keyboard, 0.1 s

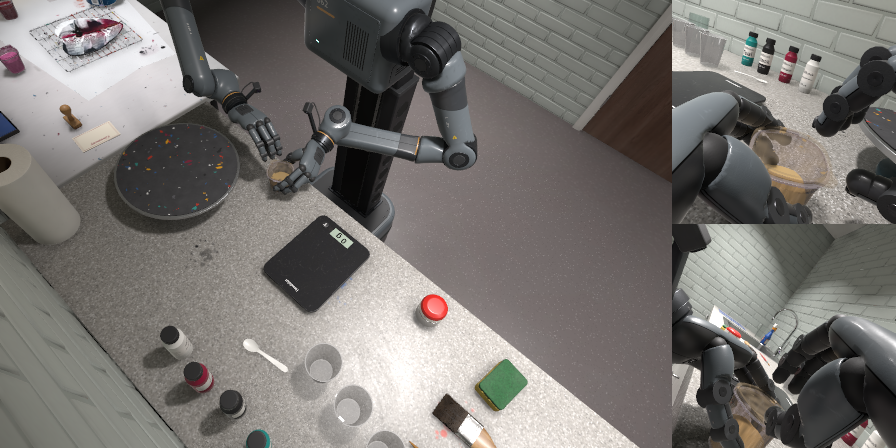R -93 834 714, 41 73 -54, 44 -68 -59, 24, tips 18 32 121, 26 73 125, 6 73 124, -15 74 121. L -70 890 673, -82 52 -25, -17 19 97, 53, tips 16 -14 124, 28 -91 126, 6 -77 125, -14 -43 56. Camera 928, 8 85 52, 100 -9 0

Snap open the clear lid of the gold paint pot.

R> a4 f5 w5 i2 j1 z10 thumb 0 -2 0 L> x16
